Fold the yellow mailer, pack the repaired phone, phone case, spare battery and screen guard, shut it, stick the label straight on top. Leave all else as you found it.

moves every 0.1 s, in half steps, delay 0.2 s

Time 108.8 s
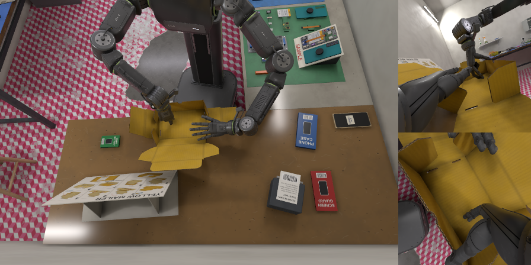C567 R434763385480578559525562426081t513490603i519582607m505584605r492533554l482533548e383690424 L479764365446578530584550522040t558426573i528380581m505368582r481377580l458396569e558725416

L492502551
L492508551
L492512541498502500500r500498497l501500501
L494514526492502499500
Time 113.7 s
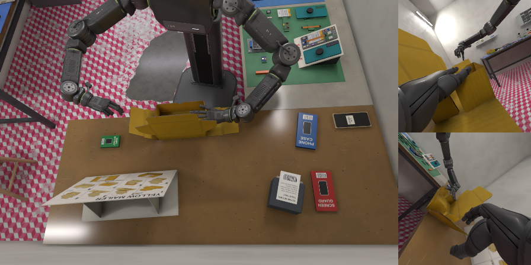C567 R380740375539589474588456481055t513506604i520573605m505573605r492534556l482532550e344708461 L477767377446581522584551517039t557425572i529378580m505368582r481377580l458394566e566725423

Rt500488500i498511500m498512501r498519540l500507531 Ll498500497
Ri498509499m498514500r497545543l495533539 Ll499500497
Rt500492498r498555526l493552525 Ll499500497
Ri500503499r500534507l495546505 Ll499500498
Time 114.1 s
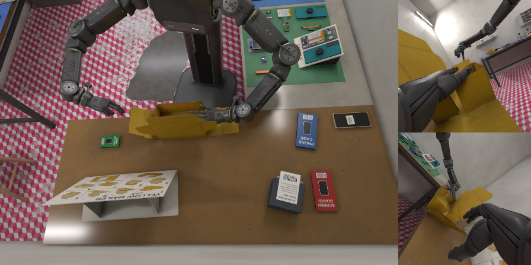C567 R380740375539589474588456481072t513497605i519583606m505580606r491534576l483530564e344708461 L477767377446581523584551517040t558426573i529378580m505368582r481377580l457394565e566725423

Rt500497499r501514499l499525495 Ll499500498
Rr500507499l500510495 Ll499500498
Ll499500498
Ll499500498
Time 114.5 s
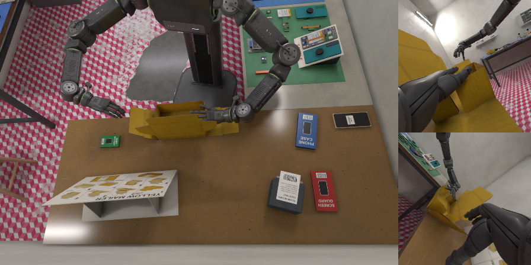C567 R380740375539589474588456481081t513490603i518587605m503589605r490584603l476584588e344708461 L477767377446581523584551517040t558426573i529378580m505368582r481377580l458393565e566725423

R500522500t500510501i500495501m500495500r500495499l500495502 L500510502502500500500t501504503l499500499
R502570500t500516501i500489501m500489500r500489500l500491504 L500512502500500500500
R512600501498500498500i500487501m500488500r500489500l500495502 L502512502
R530594503499500494500t500506500i500490500m500489500r500490500l500496501 L502512502498500500500
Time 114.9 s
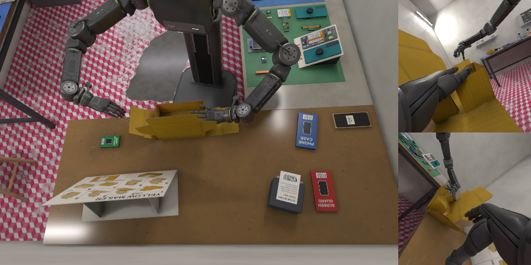C567 R380742375539589474588456481078t513495604i518585605m503587605r489586602l477581589e344710461 L477766377446581523584551517040t557426573i529378580m505368582r481377580l458394565e566725423

R548556502497500492500t500502500i500496500m500495500r500496500 L502512502t502503503l500500499
R556508501497498494500t500503500i500501500m500499500r500497500 Ll500500499
R558474501494496495500t500501500i500499500m500498500e500496498 L500512502
R560460499494494495500l499503499e500490496 Ll499500498
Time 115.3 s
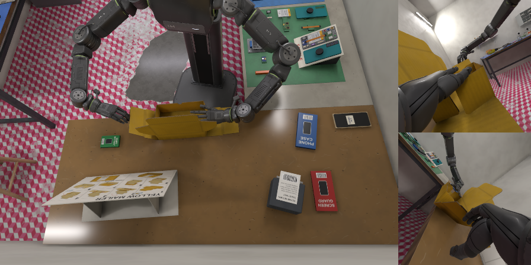C567 R384755375541587474587454482057t513505604i518574606m503575605r489575602l478573592e346716461 L477767377446581522584551516040t557426573i529378580m505368582r481376580l458394565e566725424

R578454499493492493500e503490490 Ll499500498
R613452498491492491500e510498479 Ll499500498
R629456497489490491500t500499500i500501500m500501500l499504499e514500475 Ll498500498
R617472498489488491500 Ll498500498
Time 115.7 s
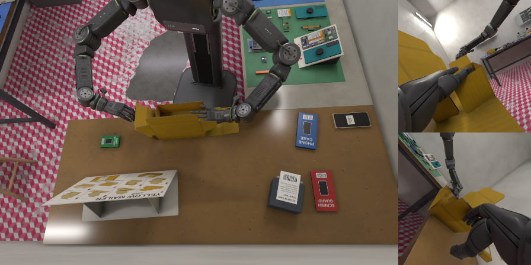C567 R396749375545585472586450486054t513506604i518573606m503573605r489574602l478572592e347715460 L477767377446582521584552516041t558426573i529378580m505368582r481376580l459394565e566725424

R593490498489488493500t500498500m500503500r500501500 Ll498501498
R573504496489488493500i500501500m500502500 Lt501503502
R561514495490490495500i500503499l500501500
R551522496492492499500 Lt501503502
